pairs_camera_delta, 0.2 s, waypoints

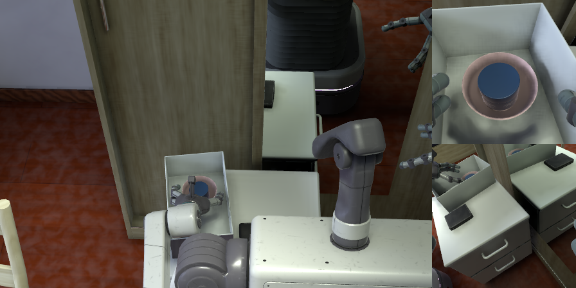R 496 8 1786, -75 10 66, 50 -56 66, 126, tips 0 -75 146, 12 74 147, -12 74 147. L -49 137 1990, 11 -22 97, 99 8 -10, 103, tips 0 61 146, 12 -59 147, -12 -59 147. Camera 1724, -3 -63 -78

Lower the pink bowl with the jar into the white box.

R: position x=+0 y=+0 z=+0 rotation rx=+0.0 ry=+0.0 rz=+0.0 | L: position x=-1 y=-22 z=-54 rotation rx=-0.1 ry=+0.1 rz=+0.0 grip=+1 thumb thumb_x=+0 thumb_y=+1 thumb_z=+0 index index_x=+0 index_y=+0 index_z=+0 middle middle_x=+0 middle_y=+0 middle_z=+1
